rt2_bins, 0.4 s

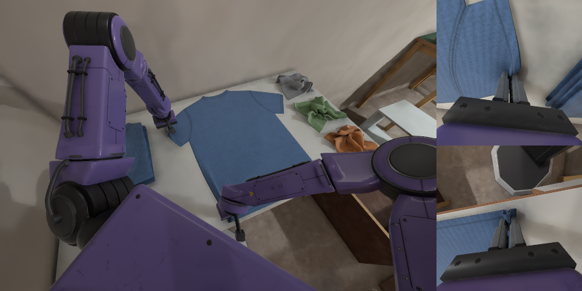R 236 50 814, 0 0 -100, -77 64 0, 10. L 445 500 817, 13 16 -98, -77 63 0, 10. Base. Head 29 57. Camera 109 33 1470, 47 26 -84, 48 -88 0

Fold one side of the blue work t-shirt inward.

0 131 125 128 129 128 128 235 131 126 127 127 127 128 255 128 128 128 128 128
